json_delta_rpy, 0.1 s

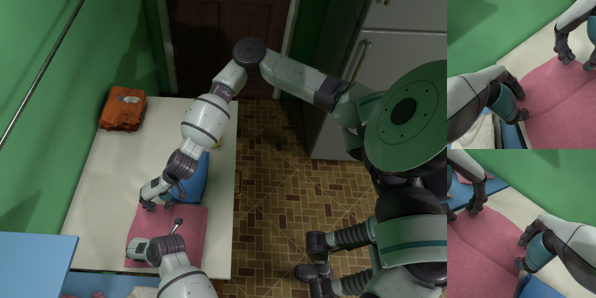R 781 -78 822, -6 6 -100, 99 12 -5, 31, tips 22 32 153, 30 84 155, 6 84 155. L 779 112 822, -7 -5 -100, -99 14 6, 31, tips 21 -32 153, 30 -84 155, 6 -84 154. Base. Camera 519 466 1963, 3 -59 -81, -100 -7 1

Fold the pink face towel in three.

{"right": {"position": {"x": 9.2, "y": -0.2, "z": 1.3}, "rotation": {"roll": 0.0, "pitch": -0.3, "yaw": 0.0}}, "left": {"position": {"x": 8.9, "y": 0.0, "z": 1.7}, "rotation": {"roll": 0.4, "pitch": -0.6, "yaw": 0.1}}}
